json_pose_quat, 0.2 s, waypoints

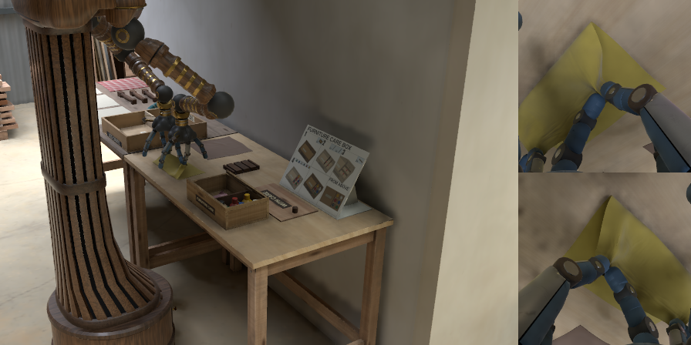R 390 -51 922, 0 0 -100, 0 100 0, 0, tips 0 -6 179, 116 0 177, 0 14 179, -116 0 177. L 388 124 921, -1 0 -100, 0 100 0, 0, tips 0 7 180, 116 0 177, 0 -13 179, -115 0 177. Base. Camera -839 -2602 2045, 50 77 -39, 84 -54 1
{"right": {"position": [0.390, -0.051, 0.922], "rotation": [0.002, -0.002, 1.000, -0.002], "gripper": 0.000, "thumb": [0.000, -0.006, 0.179], "index": [0.116, 0.000, 0.177], "middle": [0.000, 0.014, 0.179], "ring": [-0.116, 0.000, 0.177]}, "left": {"position": [0.388, 0.124, 0.921], "rotation": [0.003, 0.000, -1.000, 0.000], "gripper": 0.000, "thumb": [0.000, 0.007, 0.180], "index": [0.116, 0.000, 0.177], "middle": [0.000, -0.013, 0.179], "ring": [-0.115, 0.000, 0.177]}, "base": [0.000, 0.000, 0.000]}

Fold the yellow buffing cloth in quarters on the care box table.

{"right": {"position": [0.413, -0.054, 0.912], "rotation": [-0.002, -0.002, 1.000, -0.002], "thumb": [0.000, 0.001, 0.175], "middle": [0.000, 0.004, 0.174]}, "left": {"position": [0.410, 0.122, 0.911], "rotation": [0.000, 0.004, -1.000, 0.001], "thumb": [0.000, -0.001, 0.175], "middle": [0.000, -0.002, 0.174], "ring": [-0.116, 0.000, 0.177]}}
